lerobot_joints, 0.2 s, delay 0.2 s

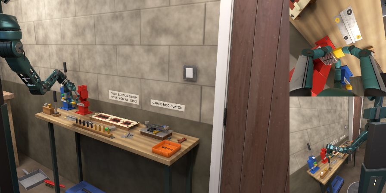R joints -87 34 75 -48 -98 -98, 204 503 117, 14 12 -98, -99 6 -13, 37, tips 0 -28 152, 20 11 151, -27 15 152. Torso joints 762. Base. Camera 907 -1239 577, -8 97 -23, 100 8 -1
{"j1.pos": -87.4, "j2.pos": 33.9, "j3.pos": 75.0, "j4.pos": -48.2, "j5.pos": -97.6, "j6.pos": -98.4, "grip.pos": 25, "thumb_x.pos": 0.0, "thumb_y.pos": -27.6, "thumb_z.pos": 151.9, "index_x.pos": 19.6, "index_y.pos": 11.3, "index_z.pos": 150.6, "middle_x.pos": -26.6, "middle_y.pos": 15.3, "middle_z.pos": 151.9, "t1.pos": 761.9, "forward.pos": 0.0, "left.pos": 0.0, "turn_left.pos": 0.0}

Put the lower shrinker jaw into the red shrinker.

{"j1.pos": -86.5, "j2.pos": 36.2, "j3.pos": 70.4, "j4.pos": -47.7, "j5.pos": -95.1, "j6.pos": -97.4, "grip.pos": 15, "thumb_x.pos": -1.0, "thumb_y.pos": -8.1, "thumb_z.pos": 143.4, "index_x.pos": 12.1, "index_y.pos": 13.3, "index_z.pos": 149.3, "middle_x.pos": -6.1, "middle_y.pos": -6.7, "middle_z.pos": 138.4, "t1.pos": 762.0, "forward.pos": -0.2, "left.pos": 0.0, "turn_left.pos": 0.0}
